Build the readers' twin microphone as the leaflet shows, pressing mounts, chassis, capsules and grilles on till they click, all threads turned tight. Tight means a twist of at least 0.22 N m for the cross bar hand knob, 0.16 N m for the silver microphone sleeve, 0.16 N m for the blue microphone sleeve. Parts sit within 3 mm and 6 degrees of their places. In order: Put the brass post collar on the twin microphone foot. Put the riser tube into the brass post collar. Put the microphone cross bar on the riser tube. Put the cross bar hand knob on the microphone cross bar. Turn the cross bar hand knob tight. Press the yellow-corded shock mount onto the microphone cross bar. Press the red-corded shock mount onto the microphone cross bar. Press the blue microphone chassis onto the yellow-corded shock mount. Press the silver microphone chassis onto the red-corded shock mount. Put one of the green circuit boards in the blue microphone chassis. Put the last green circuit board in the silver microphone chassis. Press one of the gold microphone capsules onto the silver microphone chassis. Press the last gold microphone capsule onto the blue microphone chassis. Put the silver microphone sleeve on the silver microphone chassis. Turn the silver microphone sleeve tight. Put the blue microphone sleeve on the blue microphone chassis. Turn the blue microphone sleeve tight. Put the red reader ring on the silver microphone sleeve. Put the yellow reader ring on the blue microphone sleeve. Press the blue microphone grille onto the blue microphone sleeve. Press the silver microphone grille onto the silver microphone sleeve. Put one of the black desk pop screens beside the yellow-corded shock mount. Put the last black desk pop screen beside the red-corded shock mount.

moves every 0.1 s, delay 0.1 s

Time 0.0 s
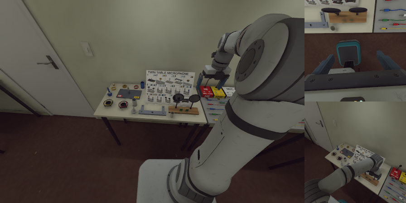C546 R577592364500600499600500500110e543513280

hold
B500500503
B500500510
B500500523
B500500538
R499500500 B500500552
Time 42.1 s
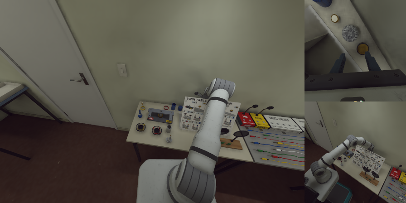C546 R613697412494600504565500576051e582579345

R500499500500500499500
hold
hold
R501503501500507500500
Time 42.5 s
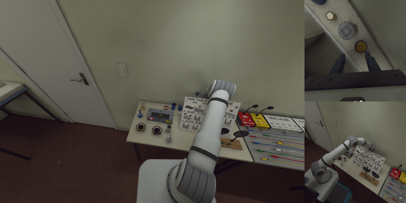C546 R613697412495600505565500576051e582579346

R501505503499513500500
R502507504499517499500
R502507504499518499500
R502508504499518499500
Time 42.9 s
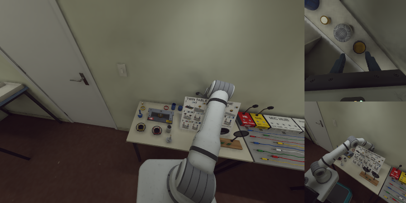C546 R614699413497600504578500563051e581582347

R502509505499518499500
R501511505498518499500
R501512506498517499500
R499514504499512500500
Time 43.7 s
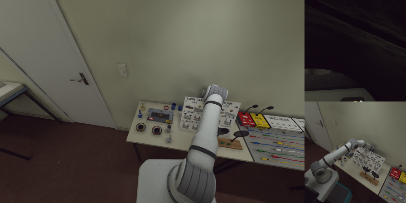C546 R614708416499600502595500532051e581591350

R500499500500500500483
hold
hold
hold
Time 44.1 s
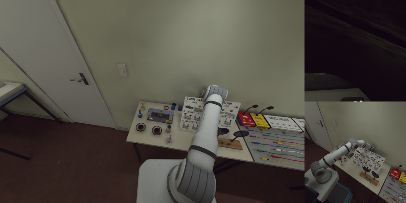C546 R614708416499600502595500532038e581591350

hold
hold
R501495497500494500495
R501490495500489500500
R501487493501484500500
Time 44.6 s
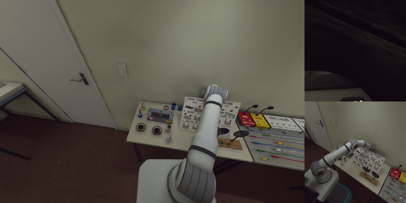C546 R614707416499600502593500537037e581589349

R500489493501482500500
R500491493500481500500
R500490494500480500500
R499488494500480501500
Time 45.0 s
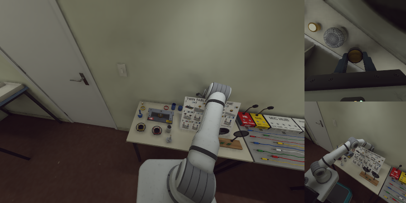C546 R614702413499600502581500559037e581584347

R497486494501480501500
R495485495501480501500
R493483496501480501500
R489483497500481501500
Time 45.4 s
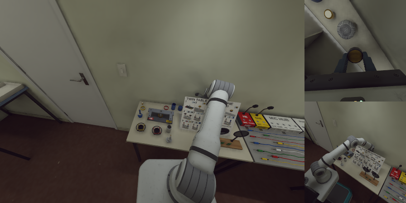C546 R613697411497600503561500579037e581577345

R485484499500481501500
R480487501500480500500
R475489503500480500500
R471493504500480501500
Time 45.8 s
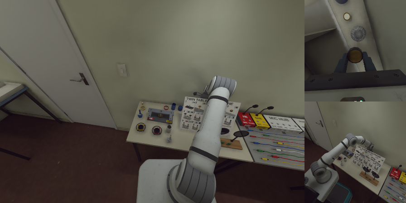C546 R606691411495600502536500593037e576572345

R468494506500480501500
R466496507500480501500
R464497507500480500500
R463498506500481500500
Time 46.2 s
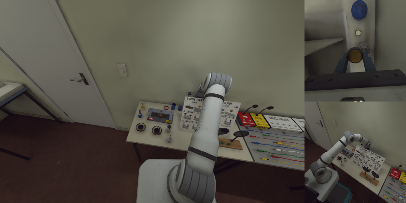C546 R593689413494600501509500600037e569569347

R462498506500480500500
R462498506500480501500
R461498504500480501500
R461498503500481500500
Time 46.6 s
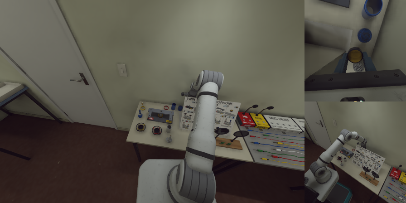C546 R578688415494600499480500598037e561567349

R461497502500481500500
R462496500500480500500
R464495497500480500500
R464494495501481499500
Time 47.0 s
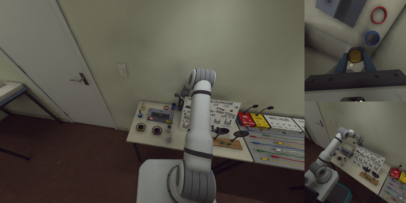C546 R562687416494600497454500589037e552564349

R464494492501481499500
R464493491501480500500
R465493489500480500500
R465492488500480499500
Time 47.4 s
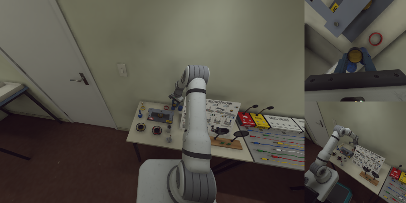C546 R547684412496600497431499572037e543559347

R465491486501480499500
R465490485501480500500
R466491485501481500500
R466491485501481500500
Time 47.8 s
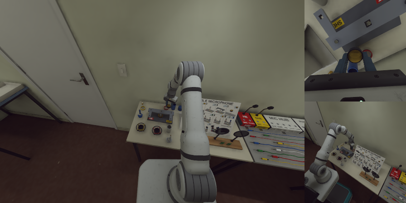C546 R533681407498600497413499550037e534553344

R467491485501481500500
R471491486501483500500
R476493488500486499500
R486496493500491500500
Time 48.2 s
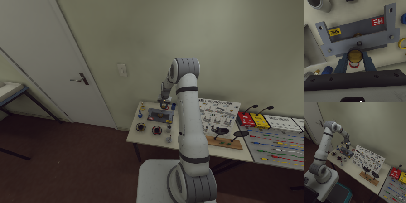C546 R521677401499600499404499527037e527548339

hold
R500500500
R500500500
hold
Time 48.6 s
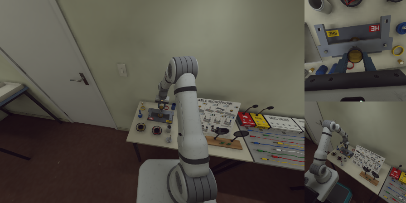C546 R518677400499600498402499521037e526548339

hold
R501504500
R500509500
R500512500499500500500
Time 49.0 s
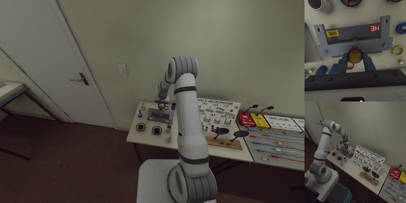C546 R518678400499600498402499522037e527549340

R500511499
R499509499
R498505499
R499502498
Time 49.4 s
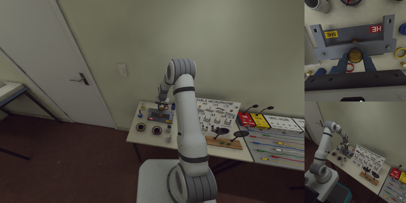C546 R518682399499600497402499522037e526551342

R501501497
R502501499
R502501500
R501501501
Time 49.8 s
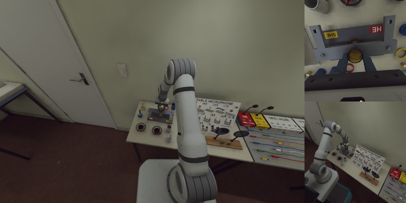C546 R518682399499600498402499522037e527551342

R500501501
R499501501
R498501499
R499502498
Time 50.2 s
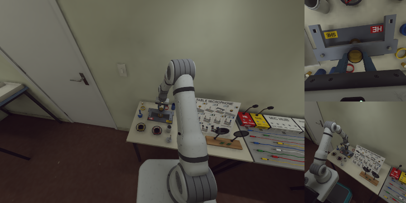C546 R518683399499600497402499522037e526552342

R501502498
R501503499
R500504500
hold
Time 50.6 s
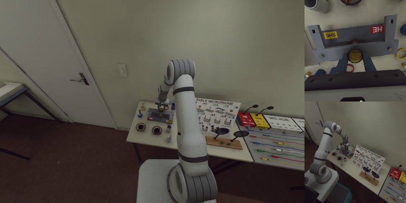C546 R518684399499600498402499522037e526552342

hold
R501502500500524500507
R502502499500549500500
R502502498500562500500
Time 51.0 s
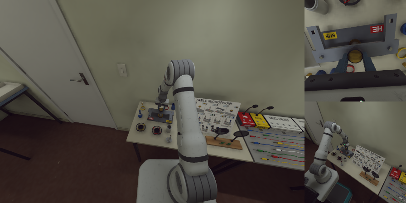C546 R518684399499600498409500541036e527552343

R502502498500563501500
R501502498500563501500
R501502498500563501500
R501502497500563501500
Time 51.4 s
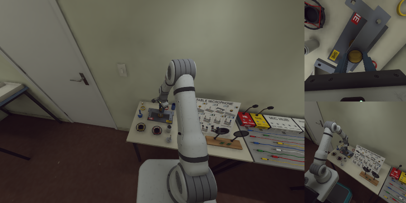C546 R519684399498600500473500596036e527551342

R500502497500563501500
R500502497500563501500
R499502497500563500500
R499502498500563500500
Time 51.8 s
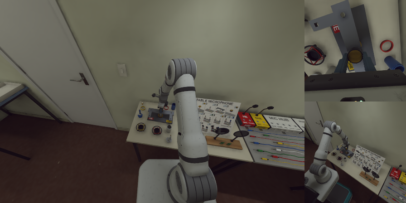C546 R519684398498600502557500582036e527550341

R498502498500563501500
R498502498500563501500
R498502499500563501500
R498502499500563501500
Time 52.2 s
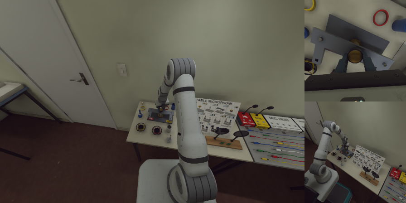C546 R518684397501600503600499509036e525550341

R498502500500563501500
R498502500500563501500
R498502501500563501500
R499502501500563502500
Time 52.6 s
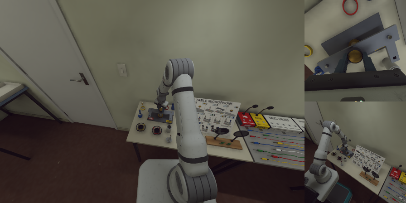C546 R517684398503600502571499429036e524551341

R499502502500563502500
R499502502500563501500
R500502502500563501500
R501502502500563501500
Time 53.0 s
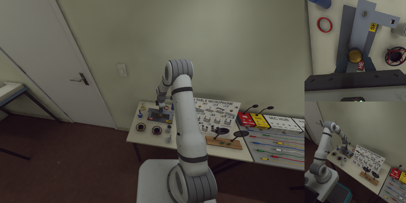C546 R517684398503600499491499400036e524552342

R501502502500563500500
R502502501500563500500
R502502501500559500510
R501502501500538500500
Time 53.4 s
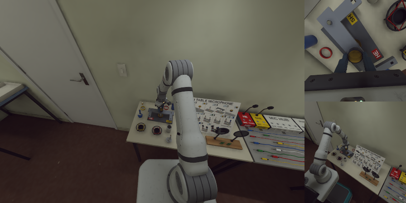C546 R517684399501600497418499443036e525553343

R501501500500516500500
hold
hold
R500500500
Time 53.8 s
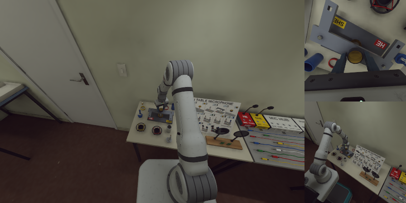C546 R518685399501600497407499464046e525553343

hold
hold
hold
R499500499501475500500
R499500499501450500500
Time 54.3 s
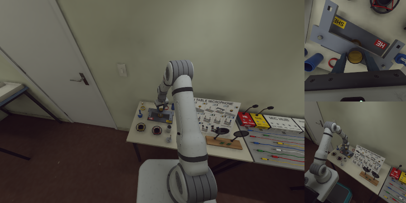C546 R517685399501600498411500454046e525553343

R498499498500438500500
R499499498500437500500
R500500498500436500500
R500500498500436500500
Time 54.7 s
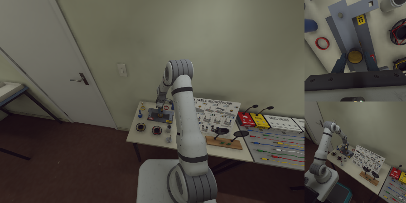C546 R517685398502600499480500402046e525552342

R500500498500436500500
R501500498500437500500
R501500498500437500500
R501500499500436500500
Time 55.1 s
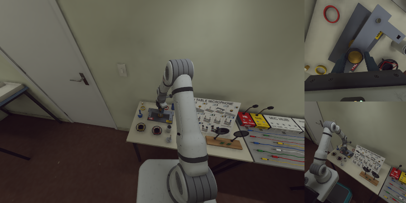C546 R517685398501600501564500423046e525551341

R502500499500436499500
R502500500500436499500
R502500500500436500500
R501500501499437500500
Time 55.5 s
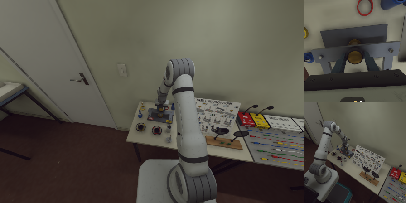C546 R518685398500600501600500502046e526551341

R501500500499437499500
R500499500500436499500
R500499500500436499500
R500499501500436499500
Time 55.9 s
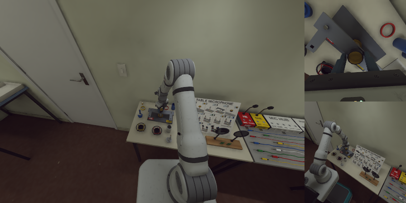C546 R518685398500600501561500579046e526551342

R500500501500436499500
R500500501500436499500
R500500500500437499500
R499500500500437499500
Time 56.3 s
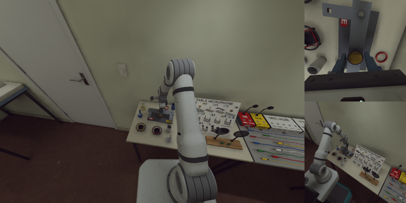C546 R518685398500600500476500597046e526552342

R499500500500436500500
R500500500500440500497
R501500500500461500500
R500500500500484499497
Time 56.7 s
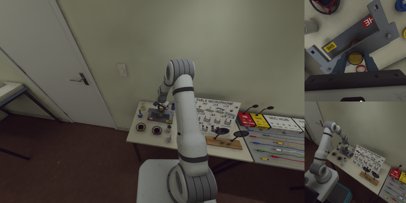C546 R518685398500600500415500553043e526552342

hold
R500499500500500500497
hold
R500499500500501500497
